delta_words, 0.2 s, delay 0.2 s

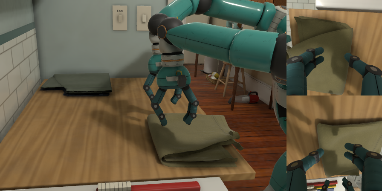R 74 318 871, 9 98 -16, 99 -6 15, 47, tips 0 -33 146, 12 32 147, -12 31 147. L 95 319 721, 9 99 -13, -99 7 -15, 47, tips 0 33 146, 12 -32 147, -12 -32 147. Base. Camera 412, 1 33 94, 100 -2 0

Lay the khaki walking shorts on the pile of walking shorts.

R left 29 down 3 near 6 tipright 1 close 1t500499500i500500500m500500500 L left 27 down 3 near 9 tipnear 2 tipright 1 close 1t500500500i500500500m500500500
